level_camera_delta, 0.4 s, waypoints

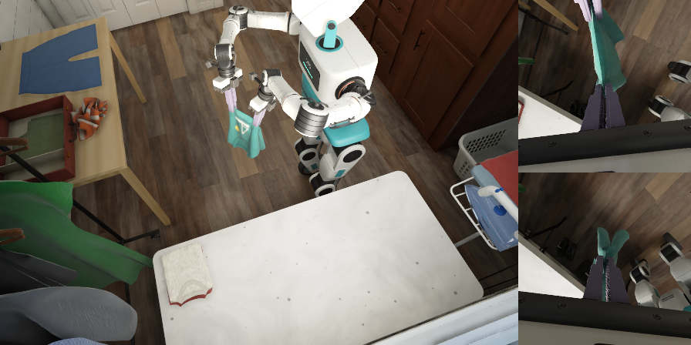R -193 1078 974, 1 98 -22, 62 17 77, 6. L -88 1079 889, -28 96 1, 62 17 77, 5. Base. Camera 2115, -6 86 51, 100 7 0

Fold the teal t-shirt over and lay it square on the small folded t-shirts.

R501500499500500500501 L501499498500500500497 B522499439
